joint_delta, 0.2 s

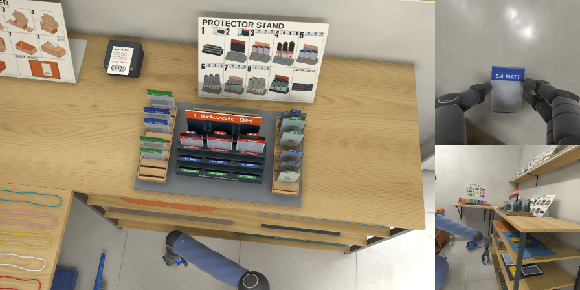R joints 64 -2 -107 54 -62 -12 24, 748 154 31, -1 1 -100, -55 84 2, 62, tips 0 -43 176, 15 42 178, -15 42 178. Torso joints 245. Base. Camera 518 -47 2200, 36 0 -93, 1 -100 0

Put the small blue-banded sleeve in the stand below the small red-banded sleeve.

R499497499496499499499495t500504500i500497500m500497500 B500500500
